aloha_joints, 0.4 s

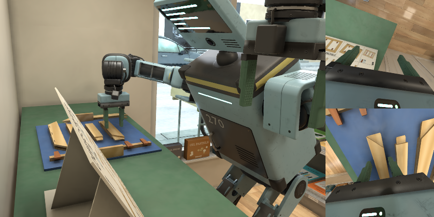R joints 133 60 -94 123 -81 92 -26, 429 -270 55, 0 0 -100, 100 -4 0, 47. L joints 22 133 21 88 133 -99 13, 434 441 295, 0 0 -100, 0 100 0, 110. Torso joints 357. Base. Camera 773 693 388, -49 -84 -25, -87 49 4
[0.384, 2.326, 0.373, 1.533, 2.319, -1.719, 0.227, 1.00, 2.325, 1.056, -1.649, 2.139, -1.417, 1.611, -0.446, 0.43, 0.357, 0.000, 0.000, 0.000]

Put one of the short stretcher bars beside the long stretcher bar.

[0.383, 2.326, 0.373, 1.532, 2.319, -1.719, 0.227, 1.00, 2.310, 1.058, -1.655, 2.143, -1.434, 1.599, -0.445, 0.43, 0.357, 0.000, 0.000, 0.000]
